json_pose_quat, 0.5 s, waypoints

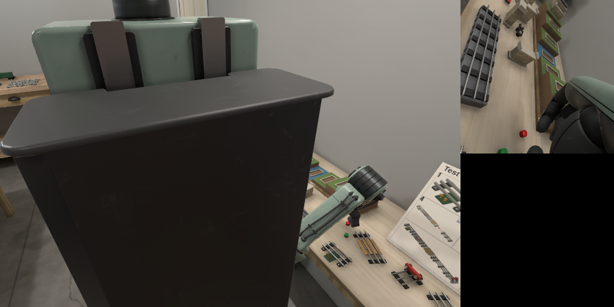R 88 -565 84, -15 -25 -96, 87 -49 0, 11, tips 22 35 128, 24 77 130, 8 53 89, -14 48 80. Base. Camera -310 58 692, 78 -38 -50, -44 -90 -1
{"arm": {"position": [0.088, -0.565, 0.084], "rotation": [0.074, 0.854, 0.499, -0.129], "gripper": 0.011, "thumb": [0.022, 0.035, 0.128], "index": [0.024, 0.077, 0.130], "middle": [0.008, 0.053, 0.089], "ring": [-0.014, 0.048, 0.080]}, "base": [0.000, 0.000, 0.000]}

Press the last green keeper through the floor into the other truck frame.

{"arm": {"position": [0.084, -0.574, 0.059], "rotation": [0.094, 0.822, 0.543, -0.144], "thumb": [0.023, 0.035, 0.129], "index": [0.024, 0.078, 0.130]}}
